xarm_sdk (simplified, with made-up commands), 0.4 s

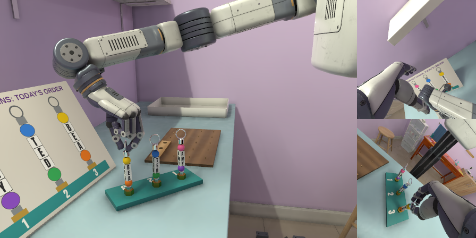R 530 1 144, 0 0 -100, -100 -9 0, 8, tips 15 35 124, 24 58 125, 7 57 125, -10 40 66, -21 39 60. L 625 -19 495, 0 0 -100, -100 0 0, 96, tips 15 12 123, 21 -106 124, 4 -106 125, -13 -107 122, -28 -104 102. Camera 281 565 364, 21 -94 -26, -98 -21 -2
right.set_servo_cartesian([529.9, 0.9, 143.5, -179.8, -0.1, -85.0])
right.set_gripper_position(69)
right.move_thumb(15.3, 34.7, 124.1)
right.move_index(23.9, 58.3, 125.4)
right.move_middle(6.6, 56.7, 125.1)
right.move_ring(-10.3, 40.1, 66.1)
right.move_little(-21.4, 39.1, 59.7)
left.set_servo_cartesian([624.6, -18.6, 495.1, 180.0, 0.0, -90.0])
left.set_gripper_position(850)
left.move_thumb(15.1, 12.0, 123.1)
left.move_index(21.1, -105.7, 124.2)
left.move_middle(4.0, -106.2, 125.3)
left.move_ring(-12.5, -106.9, 121.5)
left.move_little(-28.1, -104.4, 102.2)

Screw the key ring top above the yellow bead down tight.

right.set_servo_cartesian([529.9, 0.9, 143.6, -179.8, -0.2, -99.8])
right.set_gripper_position(0)
right.move_thumb(15.4, 40.2, 124.0)
right.move_index(23.8, 50.1, 125.5)
right.move_middle(6.6, 50.2, 125.1)
right.move_ring(-10.4, 40.2, 66.0)
right.move_little(-21.0, 38.8, 60.3)
left.set_servo_cartesian([624.7, -18.9, 495.0, 180.0, 0.0, -90.0])
